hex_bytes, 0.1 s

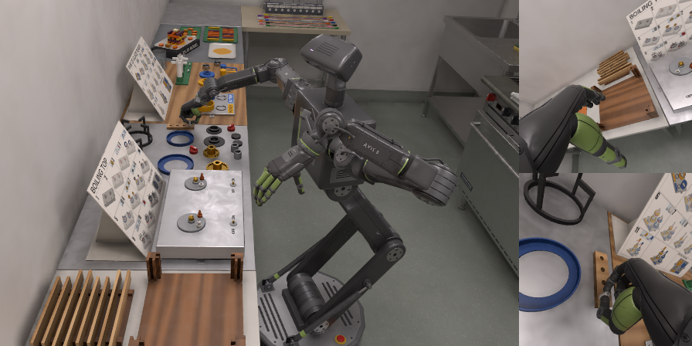R -260 1034 1950, 1 100 0, -93 1 37, 0, tips 17 35 106, 19 56 108, 6 44 67, -10 40 59, -21 39 54. L 89 706 984, 0 100 0, 96 0 29, 96, tips 15 12 123, 21 -106 124, 4 -106 125, -13 -107 122, -28 -104 102. Base. Camera 1060, 3 55 83, 100 -5 0

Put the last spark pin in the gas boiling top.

8F47827C67FE80177AFFF8008008008008008008008007E88008008007FB80D7F0800800800800800800000800800800800800800800800800800800800800800800800800800
